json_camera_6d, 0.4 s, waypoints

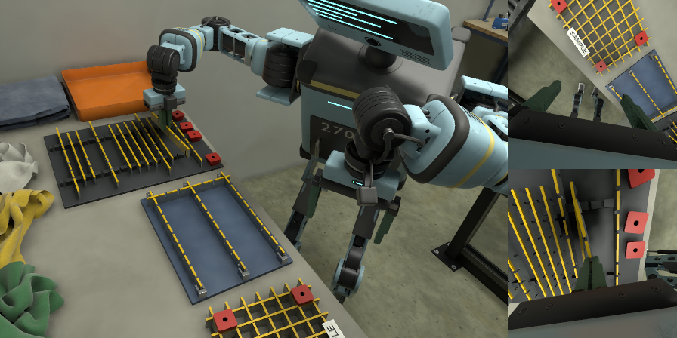R -267 -131 1191, -11 78 61, 79 -30 53, 3. L 157 93 683, -10 79 61, -90 -33 28, 110. Base. Camera 730, 10 -79 -61
{"right": {"position": [-0.267, -0.131, 1.191], "rotation": [-0.601, -0.544, 0.585, 0.791, -0.302, 0.532], "gripper": 0.003}, "left": {"position": [0.157, 0.093, 0.683], "rotation": [-0.421, 0.521, -0.742, -0.901, -0.333, 0.277], "gripper": 0.110}, "base": [0.000, 0.000, 0.000]}

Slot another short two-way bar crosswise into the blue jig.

{"right": {"position": [-0.219, -0.064, 1.107], "rotation": [-0.882, -0.362, 0.302, 0.457, -0.500, 0.736], "gripper": 0.000}, "left": {"position": [0.157, 0.092, 0.683], "rotation": [-0.421, 0.521, -0.743, -0.901, -0.333, 0.277], "gripper": 0.110}, "base": [0.000, 0.000, 0.000]}
